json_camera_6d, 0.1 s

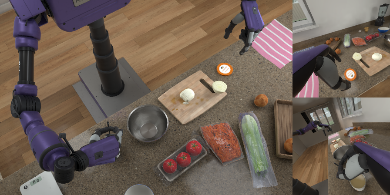R -187 158 1496, 1 -38 93, 100 -5 -3, 0, tips 29 70 196, 33 92 198, 11 77 123, -18 71 109, -38 70 99. L 508 -311 1704, -32 66 68, -47 -74 48, 78, tips 27 -10 218, 26 -153 219, 11 -76 130, -17 -70 116, -37 -69 104. Camera 2400, -6 -53 -85
{"right": {"position": [-0.187, 0.158, 1.496], "rotation": [-0.054, -0.926, -0.374, 0.998, -0.045, -0.032], "gripper": 0.000, "thumb": [0.029, 0.070, 0.196], "index": [0.033, 0.092, 0.198], "middle": [0.011, 0.077, 0.123], "ring": [-0.018, 0.071, 0.109], "little": [-0.038, 0.070, 0.099]}, "left": {"position": [0.508, -0.311, 1.704], "rotation": [-0.820, 0.169, -0.547, -0.474, -0.736, 0.483], "gripper": 0.078, "thumb": [0.027, -0.010, 0.218], "index": [0.026, -0.153, 0.219], "middle": [0.011, -0.076, 0.130], "ring": [-0.017, -0.070, 0.116], "little": [-0.037, -0.069, 0.104]}}

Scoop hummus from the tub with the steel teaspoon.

{"right": {"position": [-0.188, 0.165, 1.507], "rotation": [-0.053, -0.923, -0.380, 0.998, -0.043, -0.037], "gripper": 0.000, "thumb": [0.030, 0.074, 0.194], "index": [0.033, 0.089, 0.196], "middle": [0.011, 0.076, 0.124], "ring": [-0.017, 0.071, 0.109], "little": [-0.037, 0.069, 0.099]}, "left": {"position": [0.508, -0.311, 1.704], "rotation": [-0.820, 0.169, -0.547, -0.474, -0.736, 0.484], "gripper": 0.078, "thumb": [0.027, -0.010, 0.218], "index": [0.026, -0.153, 0.219], "middle": [0.011, -0.076, 0.130], "ring": [-0.018, -0.070, 0.115], "little": [-0.037, -0.069, 0.105]}}
